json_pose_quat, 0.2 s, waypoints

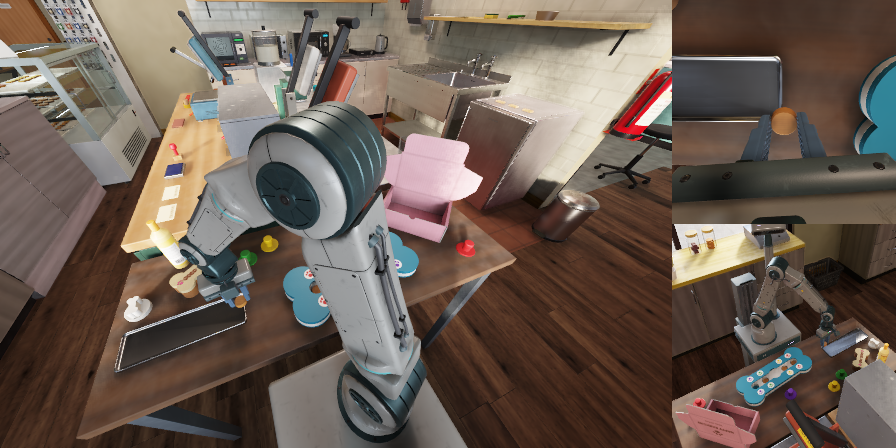R 368 242 83, 1 0 -100, 11 -99 0, 28. Base. Camera -1 118 638, 66 -28 -69, -39 -92 0
{"arm": {"position": [0.368, 0.242, 0.083], "rotation": [0.001, -0.999, -0.053, -0.003], "gripper": 0.028}, "base": [0.000, 0.000, 0.000]}

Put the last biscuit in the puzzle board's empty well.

{"arm": {"position": [0.367, 0.188, 0.083], "rotation": [0.002, -0.999, -0.046, 0.000], "gripper": 0.026}}
